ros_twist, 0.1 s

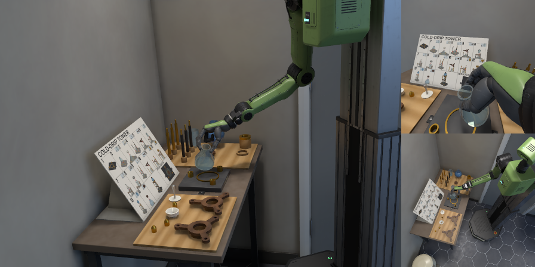R 451 -283 136, 48 32 -81, 78 -58 24, 32, tips 16 22 124, 24 68 125, 7 71 125, -10 43 56. Base. Camera 894 1344 780, -24 -92 -32, -96 28 -8

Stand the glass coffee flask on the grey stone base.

twist: {linear: {x: 0.020, y: 0.028, z: -0.007}, angular: {x: 0.60, y: -0.10, z: -0.29}}
gripper: {position: 0.017}
thumb: {thumb_x: 0.000, thumb_y: 0.000, thumb_z: 0.000}
index: {index_x: 0.000, index_y: 0.000, index_z: 0.000}
middle: {middle_x: 0.000, middle_y: 0.000, middle_z: 0.000}
ring: {ring_x: 0.000, ring_y: 0.000, ring_z: 0.000}
cmd_vel: {linear: {x: 0.000, y: 0.000}, angular: {z: 0.00}}
